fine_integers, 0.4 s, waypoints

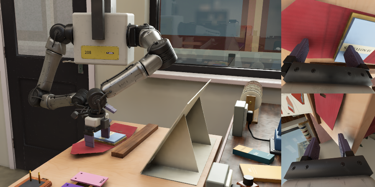R 274 112 866, 7 90 -44, -4 -44 -90, 50. L 536 132 850, -2 1 -100, -95 31 2, 94. Base. Camera 1654 518 1331, -95 -18 -24, -19 98 1
27426,11152,86649,-20237,822,-457,5022,53555,13207,84995,18353,-25349,-242,9400,0,0,0

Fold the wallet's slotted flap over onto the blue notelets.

27780,13564,85970,-20238,823,-458,5022,53504,13215,84394,18440,-25459,33,9400,0,-2,0
